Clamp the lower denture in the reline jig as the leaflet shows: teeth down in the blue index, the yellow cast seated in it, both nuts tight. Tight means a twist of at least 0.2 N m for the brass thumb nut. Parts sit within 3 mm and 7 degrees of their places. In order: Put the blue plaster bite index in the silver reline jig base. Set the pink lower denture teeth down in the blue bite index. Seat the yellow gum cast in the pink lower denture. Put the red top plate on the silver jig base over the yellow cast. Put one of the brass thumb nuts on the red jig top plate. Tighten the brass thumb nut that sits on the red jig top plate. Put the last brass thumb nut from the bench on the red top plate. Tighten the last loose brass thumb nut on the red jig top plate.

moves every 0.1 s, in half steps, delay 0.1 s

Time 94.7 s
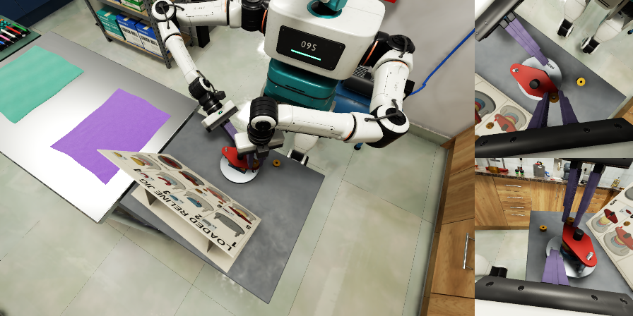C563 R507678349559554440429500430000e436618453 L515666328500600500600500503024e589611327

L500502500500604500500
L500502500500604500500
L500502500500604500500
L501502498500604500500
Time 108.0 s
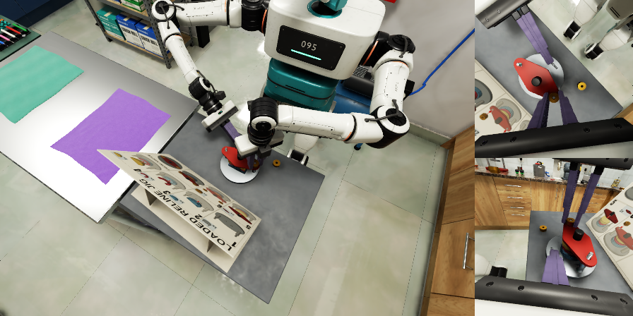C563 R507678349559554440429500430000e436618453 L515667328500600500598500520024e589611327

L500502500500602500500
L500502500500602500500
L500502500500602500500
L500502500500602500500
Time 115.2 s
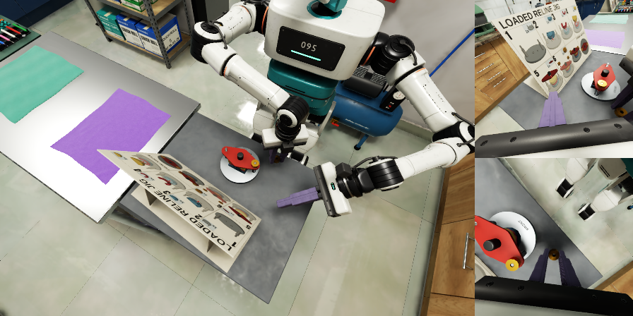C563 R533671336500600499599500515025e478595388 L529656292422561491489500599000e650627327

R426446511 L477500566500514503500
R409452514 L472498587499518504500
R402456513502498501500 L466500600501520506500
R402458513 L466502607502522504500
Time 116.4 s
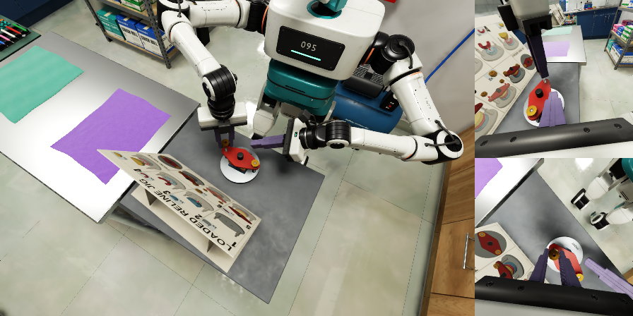C563 R490660343500600500599500516025e455592409 L513664345419555522526500597000e642636326

R500514500500498500500 L499560502
R500504500 L500554500
L500538500
L500524500
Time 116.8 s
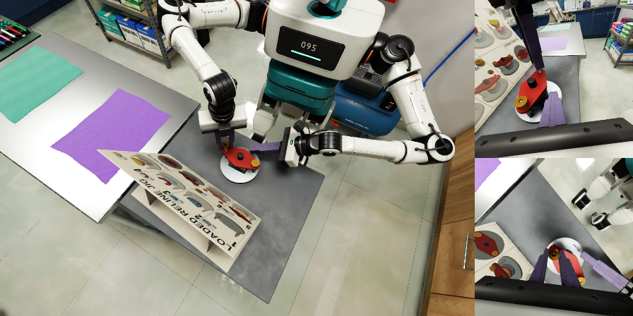C563 R490662343500600500599500517025e455593409 L512675346419554522526500597000e642641328

hold
hold
L500500500
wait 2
L500502500
R501502498 L500504500
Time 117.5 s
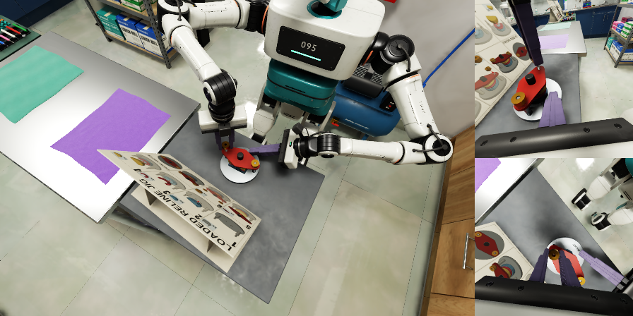C563 R490662343500600500599500517025e455593409 L512676346419555522526500597000e642642328

R502506497 L500506500
R501512498 L500508500
R500516500 L502510501
R500518500 L502510501
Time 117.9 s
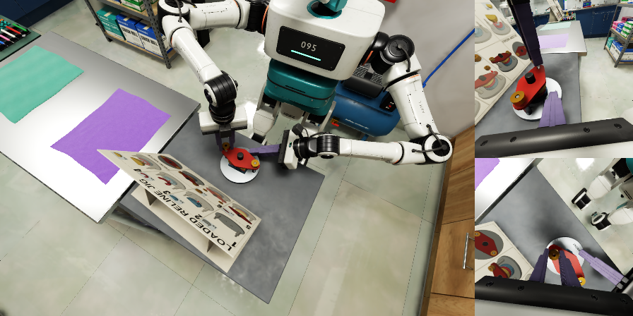C563 R490663342500600500599500517025e455594408 L512678346419555522526500597000e642643329

R501514498 L500508500
R500510500
R500506500 L500506500501500498500
hold
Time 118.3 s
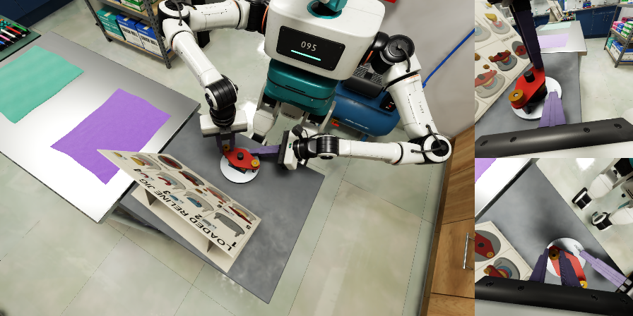C563 R490666342500600500599500517025e454595408 L512678346419554522526500597000e642643329

hold
R500502500498546499500
R500502500498590499500e502486504 L503506500
R500502500500606500500
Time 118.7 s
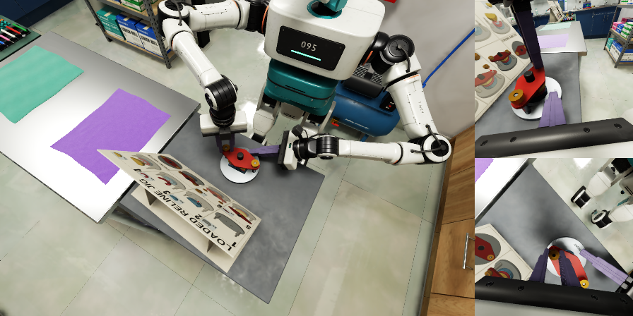C563 R490666342500600499600500494025e454594408 L512678346419554522526500597000e642643329

R500504500500606500500
R501504498500608500500
R501504498500608500500e507484500
R501504498498608499500 Le500494497
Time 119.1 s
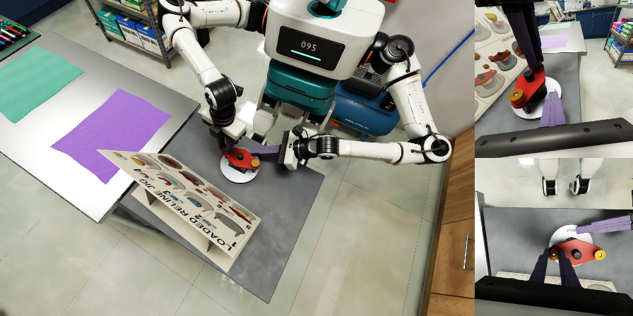C563 R490666342500600500564500423025e456591409 L512678346419554522526500597000e642643329

R501504498498606499500
R501504498498606499500
R502504497498608499500e507484500
R502504497498608499500
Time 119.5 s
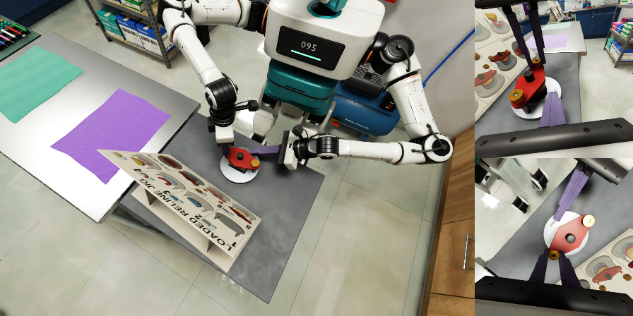C563 R490666342499600500489500401025e457587409 L513678346419554522526500597000e642642329

R502504497498606499500
R502504497498606499500e512478501
R502504497498608499500
R501504496498608499500
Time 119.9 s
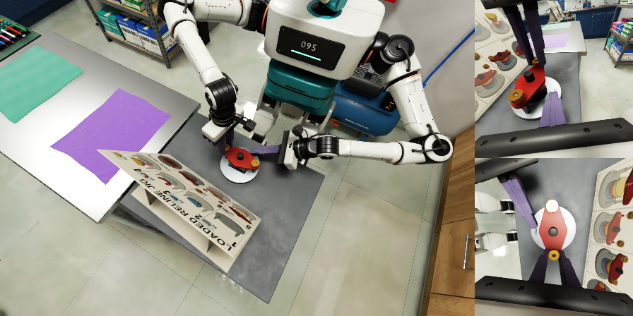C563 R490666343500600500421500439025e459583409 L513678346419554522526500597000e642642329

R501504496498608499500
R501504496497608500500
R501504496497606500500e517474501
R501504496498606499500
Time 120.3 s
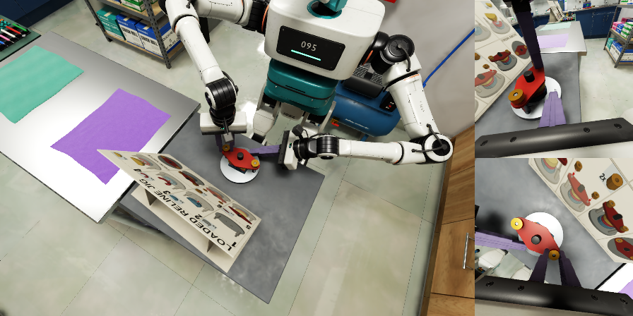C563 R490666343500600500401500516025e462579409 L513678346419554522526500597000e642642329

R499504494500608500500e511486498
R499504494500608500500e507494498
R499504494497608500500e502498501
R498504496497608500500e502498501
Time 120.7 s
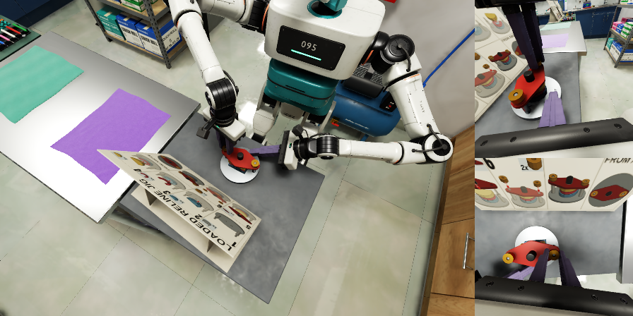C563 R491666343500600500443500582025e464576409 L513678346419554522526500597000e642642329

R498504496498606499500e500500500
R498504496500606500500e500502500
R498504496498608499500
R498504496498608499500
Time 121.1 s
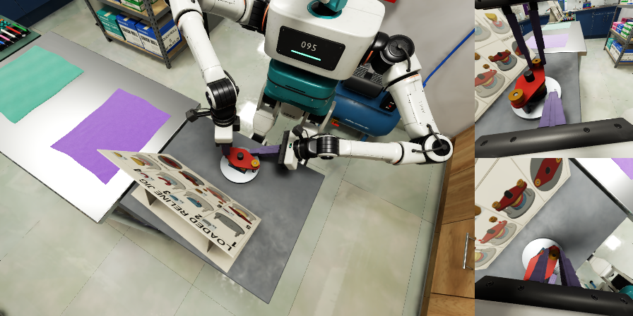C563 R491666342500600500520500598025e465576409 L513678346419554522526500597000e642642329

R498504499500600500500
R498504499500562500500
R498504499500522500500
hold
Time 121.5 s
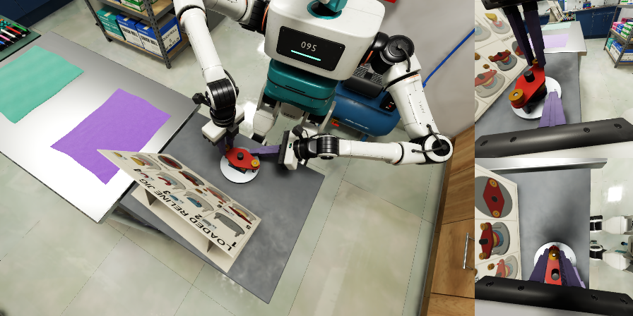C563 R490666342500600500570500571025e467573409 L513678346419554522526500597000e642642329

hold
R498504499500500500514
R498504499500500500509
hold
hold
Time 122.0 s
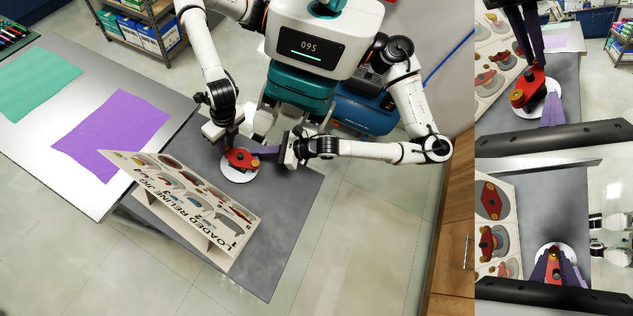C563 R490666342500600500571500570039e467573409 L513678346419554522526500597000e642642329

R501502498500490500500
R501500498500454500500
R498498499500414500500
R497500500499396502500
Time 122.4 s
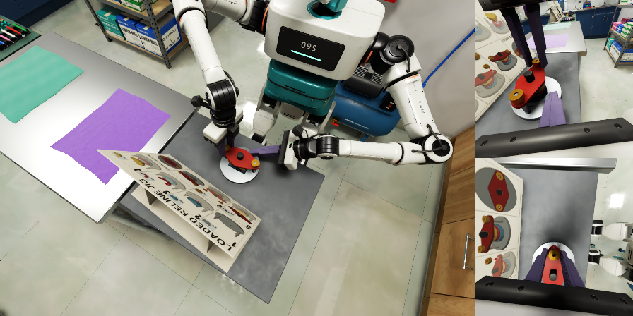C563 R490667342500600500544500590034e465575409 L513678346419554522526500597000e642642329

R500500500499394502500
R500500500500394500500
R498502499500394500500e486518499
R500502500500394500500
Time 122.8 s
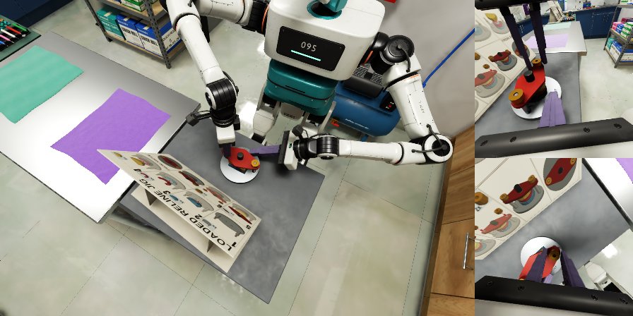C563 R490667342500600499466501594034e461580409 L513678346419554522526500597000e642642329

R500500500500394500500
R500500500500392500500
R498500499500392500500
R500500500499394502500
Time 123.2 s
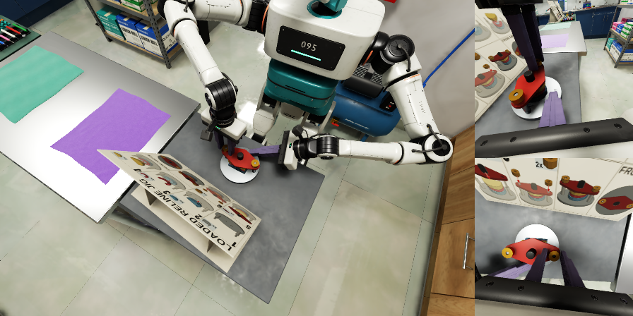C563 R490666342500600500408500540034e458585409 L513678346419554522526500597000e642642329

R500502500499394502500e494514498
R501500498500394500500
R500500500502394501500
R500502500502392501500
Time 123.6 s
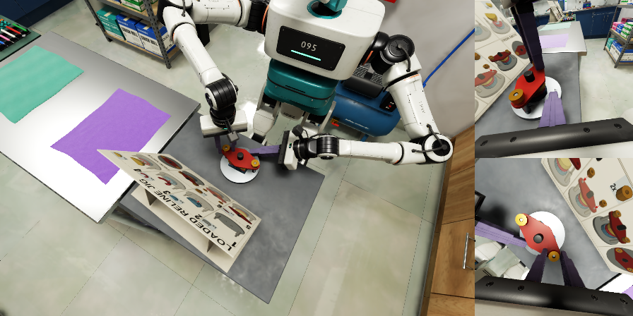C563 R490666342500600499407499462034e457589409 L513678346419554522526500597000e642642329

R500502500500392500500
R498500499500394500500e494512501
R500500500500394500500
R501500498500394500500
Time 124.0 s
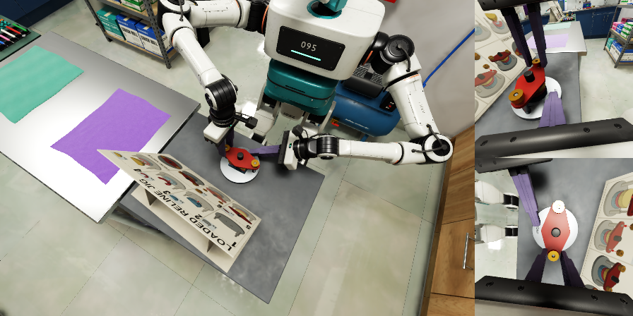C563 R490667342500600499463499407034e455592409 L513678346419554522526500597000e642642329

R500502500502394501500
R500502500502394501500e498508499
R500500500500392500500
R500498500500392500500
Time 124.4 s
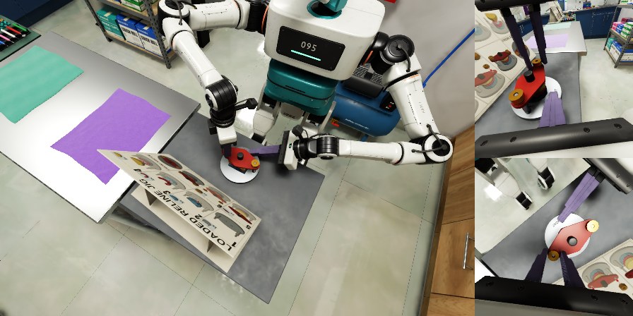C563 R490667342500600499542499409034e454595408 L513678346419554522526500597000e642642329

R500500500500400500500
R498502499500438500500
hold
hold
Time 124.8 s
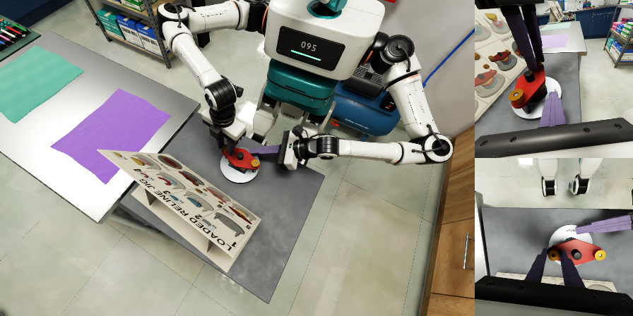C563 R490667342500600499579499439034e454597408 L513678346419554522526500597000e642642329

R500500500500500500466
hold
hold
hold
R501500498
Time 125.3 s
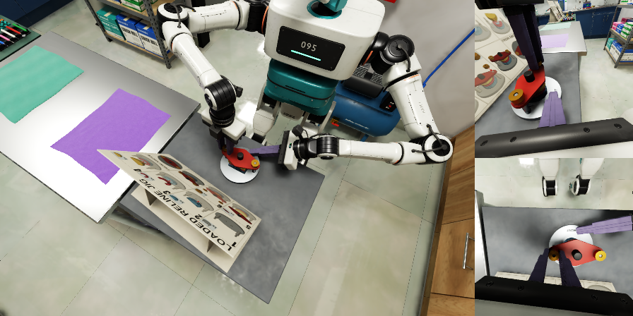C563 R490667342500600499579499439026e454597408 L513678346419554522526500597000e642642329

hold
R501500498500508500500
R501500498500546500500
R501500498500588500500e504484501
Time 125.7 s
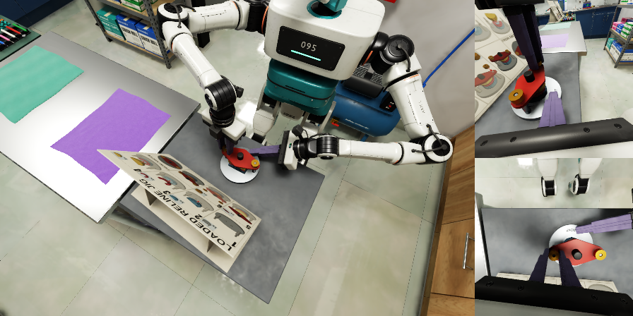C563 R490667342500600499569500428026e454597408 L512678346419554522526500597000e642642329

R501500498500608500500
R501500498500610500500
R501500498500610500500
R501500498500612500500e507482500
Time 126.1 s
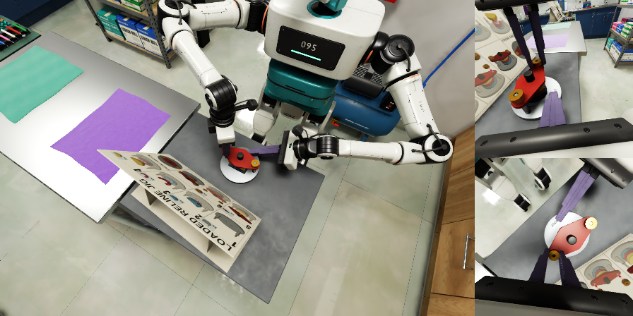C563 R490667342500600500495500400026e455594408 L512678346419554522526500597000e642642329

R502500497498612499500
R502500497498612499500
R502500497498610499500
R502500497498610499500e509478502
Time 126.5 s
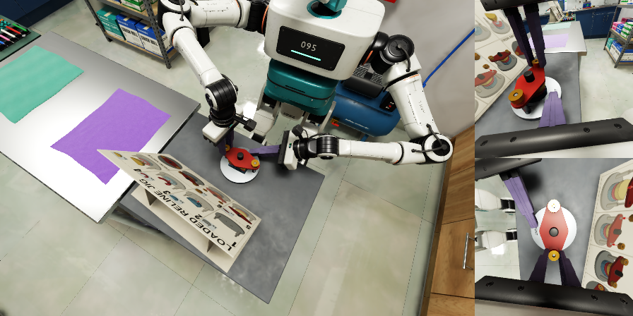C563 R490667343499600500423499436026e456590409 L512678346419554522526500597000e642642329

R501500496498612499500
R501500496498612499500
R501500496498612499500
R501500496498612499500
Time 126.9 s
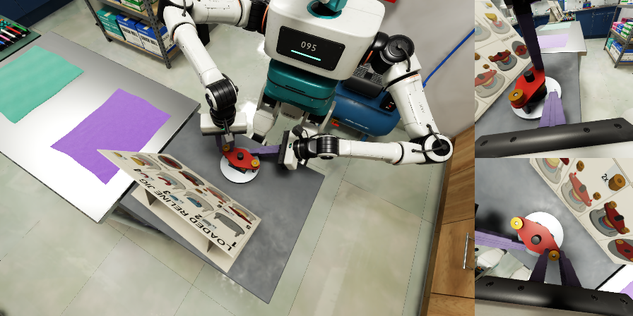C563 R490667343500600500401500515026e458586409 L513678346419554522526500597000e642642329

R501500496498610499500e512476501
R501500496498610499500
R501500496497612500500
R498500496497612500500
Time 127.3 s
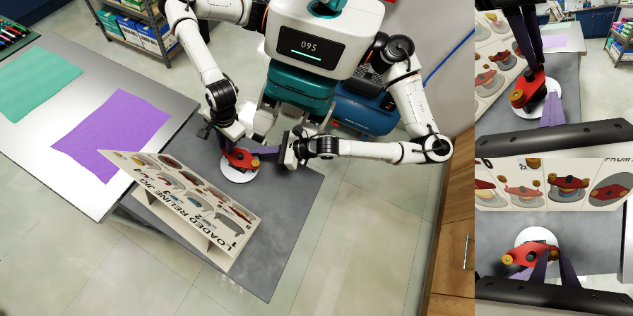C563 R490667342500600500444500583026e460582409 L513678346419554522526500597000e642642329

R498500496498612499500
R500500497498612499500e519474502
R500500497497610500500
R500500497499610502500
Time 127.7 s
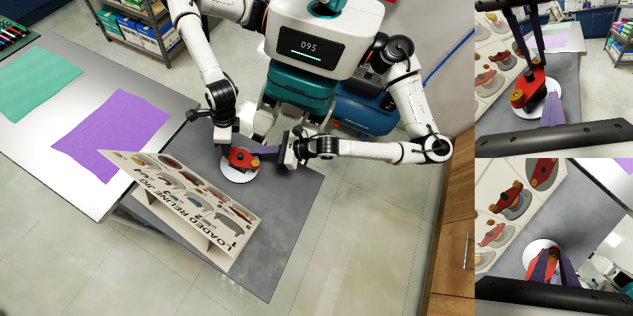C563 R490667342500600500524500597026e464577409 L513678346419554522526500597000e642642329

R500500497500610500500
R500500497500602500500
R498500499499564502500
R498500499499524502500
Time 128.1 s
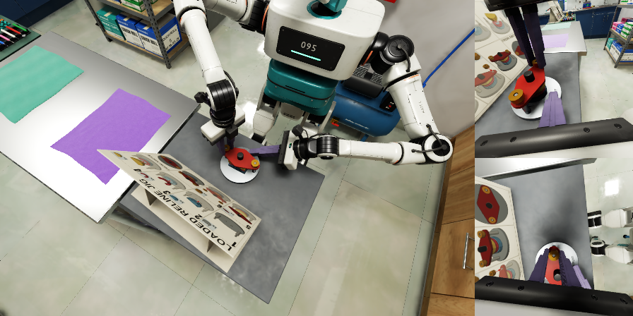C563 R490667342500600500580500560026e468572409 L513678346419554522526500597000e642642329

hold
hold
R498500499500500500515
R498500499500500500508
hold
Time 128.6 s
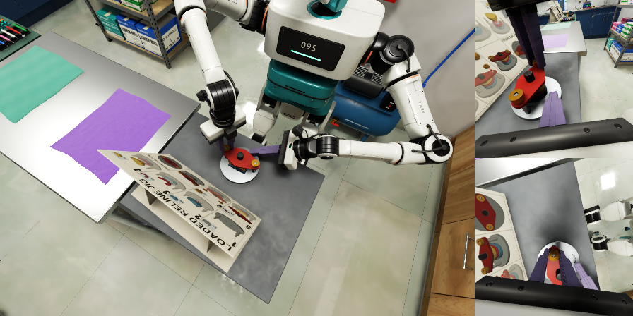C563 R490667342500600500582500558027e468572409 L513678346419554522526500597000e642642329

hold
hold
hold
R500500500500492500500
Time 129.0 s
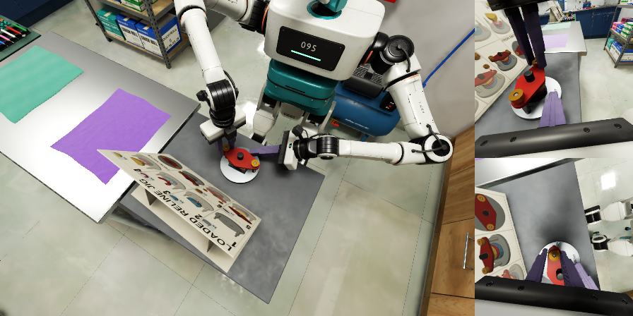C563 R490667342500600500582500558034e468572409 L513678346419554522526500597000e642642329

R500500500500454500500
R500502500500414500500
R501502498500394500500
R500500500500390500500
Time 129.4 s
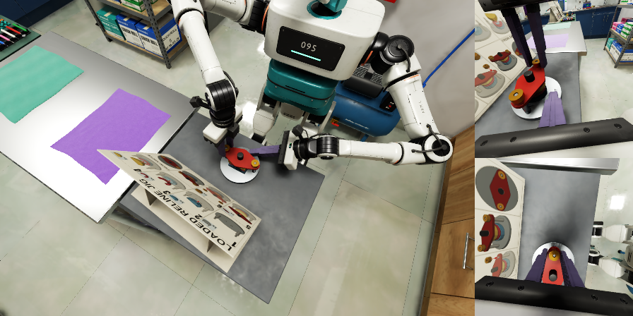C563 R490667342500600500540500592034e464576409 L513678346419554522526500597000e642642329

R500500500499390502500e484518501
R500502500499392502500
R500500500500392500500
R500500500500392500500
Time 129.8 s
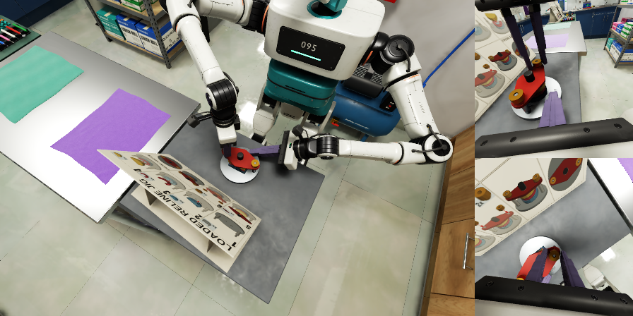C563 R490667342500600499460500592034e461581409 L513678346419554522526500597000e642642329

R498500499500390500500
R501502498500390500500e491518498
R500502500500392500500
R500500500500392500500
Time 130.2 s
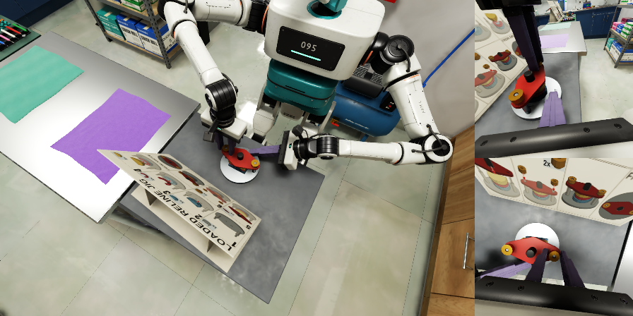C563 R490667342500600499406500533034e458585409 L513678346419554522526500597000e642642329

R500500500502390501500
R501500498500390500500
R500500500500392500500e493514500
R499500502500392500500
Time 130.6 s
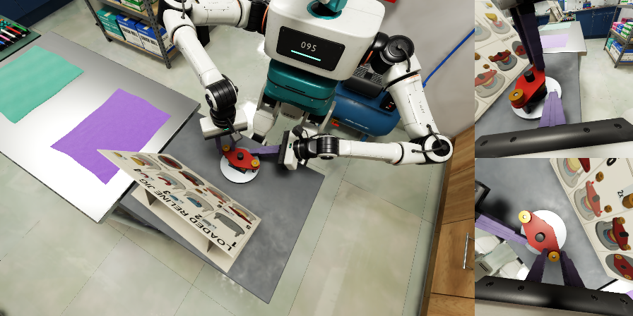C563 R490667342500600500412500453034e456590408 L513678346419554522526500597000e642642329

R498500499499390502500
R501502498500390500500
R500502500502392501500e498512496
R500500500500400500500
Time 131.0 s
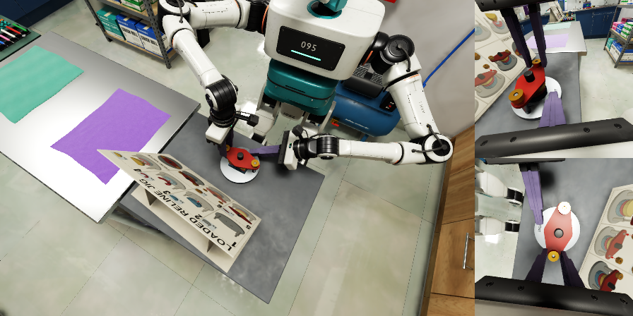C563 R490667342500600500474500403034e455593408 L513678346419554522526500597000e642642329

R500500500500436500500
L500506500
hold
R501500498500500500466
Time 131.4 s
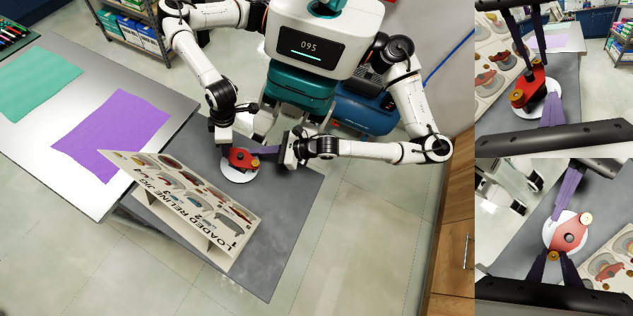C563 R490667342500600499502499400034e454594408 L512678346419554522526500597000e642642329

hold
hold
hold
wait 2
R500500497500508500500
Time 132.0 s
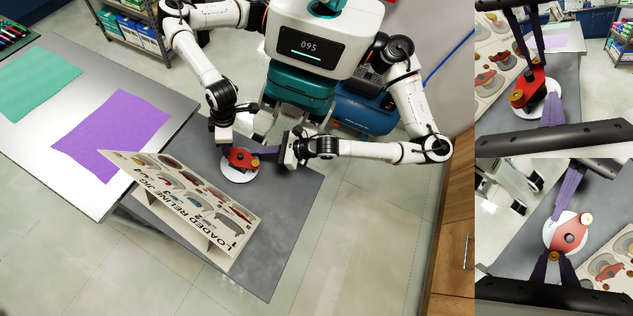C563 R490667342500600500502500400025e455594408 L512678346419554522526500597000e642642329

R500500497500546500500
R500500497500588500500e506484502
R500500497500606500500
R500500497498610499500
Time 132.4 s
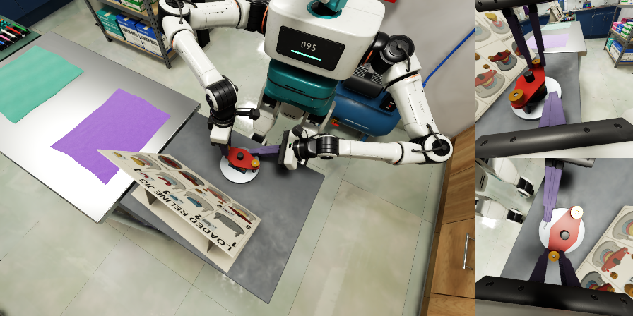C563 R490667342500600500460500408025e456592408 L512678346419554522526500597000e642642328

R498500499498610499500
R498500499500610500500e506480502
R500500500500610500500
R501500498500610500500
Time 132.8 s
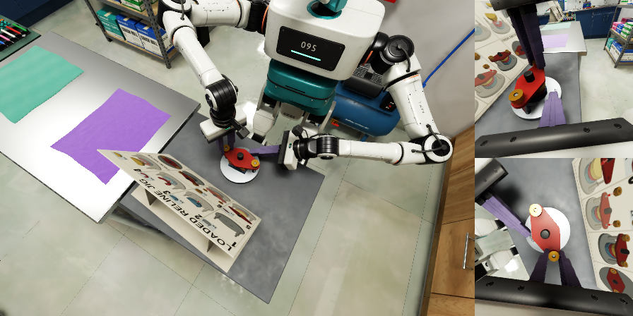C563 R490667342500600500405500468025e457588408 L512678346419554522526500597000e642642329

R501500498500608500500
R501500498498608499500e510478503
R501500498498610499500
R501500498498610499500
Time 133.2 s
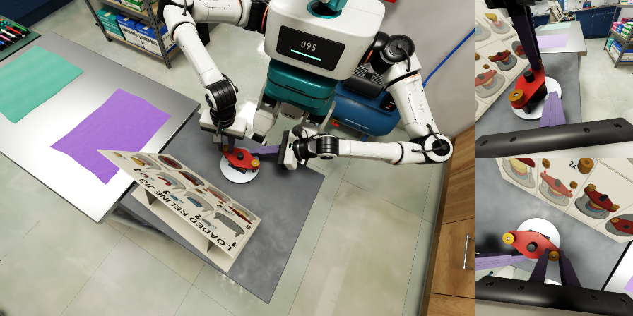C563 R490667342500600500412500547025e459584409 L512678346419554522526500597000e642642329

R501500498498610499500
R501500498498608499500
R501500498498608499500e516474502
R501500498498610499500
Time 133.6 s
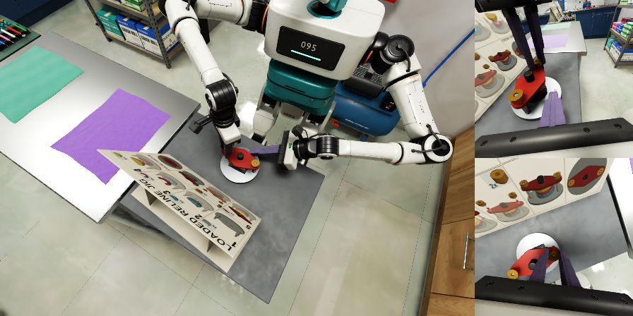C563 R490667342500600500475500597025e462580409 L512678346419554522526500597000e642642329

R501500498498610499500
R501500498498610499500
R502500497498610499500
R502500497500602500500
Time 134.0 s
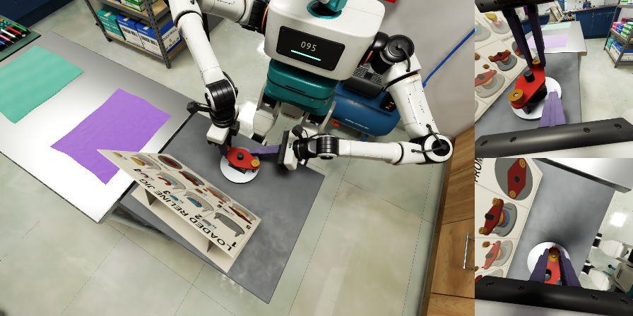C563 R490667342500600500554500584025e465575409 L512678346419554522526500597000e642642329

R502500497500562500500
R502500497500522500500
hold
hold
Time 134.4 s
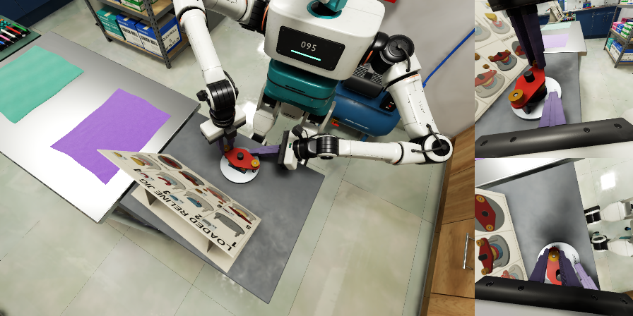C563 R490667342500600500582500557025e467573409 L512678346419554522526500597000e642642329

R501500496499498502514
R501500496497498500509
hold
R501500496500498500500
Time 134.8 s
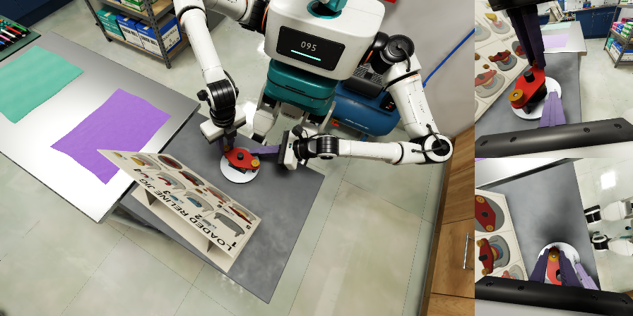C563 R490667342500600499582501557039e467573409 L512678346419554522526500597000e642642329

R500502500502492501500
R499502502500454500500
R499500502500414500500
R499500502500398500500
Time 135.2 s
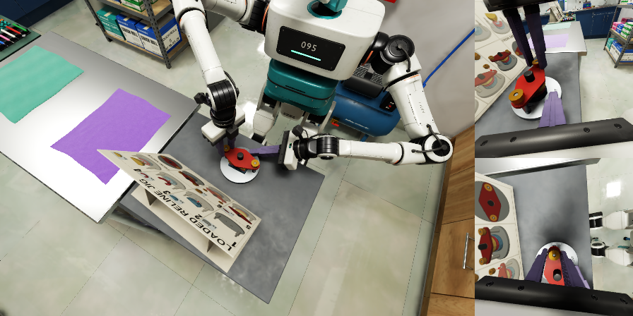C563 R490667342500600499559501581034e465575409 L512678346419554522526500597000e642642329

R500502500500394500500e484520501
R500502500500392500500
R498500499500394500500
R500500500500394500500
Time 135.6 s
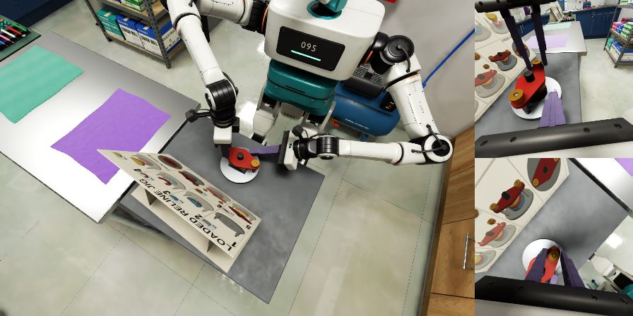C563 R490667342500600500483500598034e461580409 L512678346419554522526500597000e642642328

R500500500499394502500
R500500500499394502500
R501500498500392500500e491516498
R500502500502392501500
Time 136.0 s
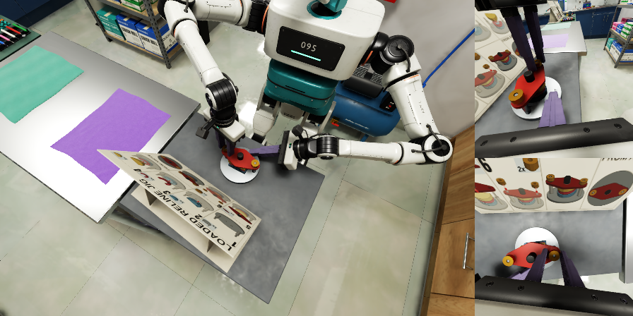C563 R490667342500600499417500556034e459584409 L512678346419554522526500597000e642642329

R498502499500394500500
R500502500500394500500
R500500500500394500500
R500500500500394500500e494510501
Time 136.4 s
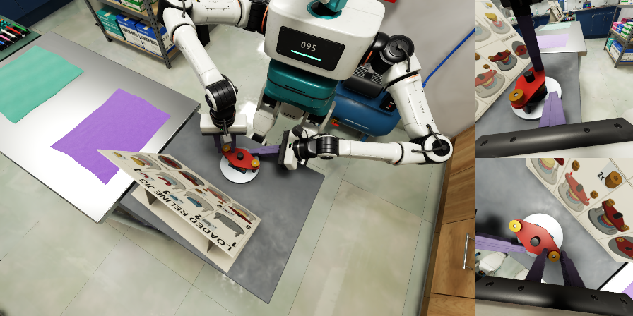C563 R490667342500600500402500479034e456589409 L512678346419554522526500597000e642642329

R500500500500394500500
R498500499499392502500
R498502499500392500500
R500500500502394501500
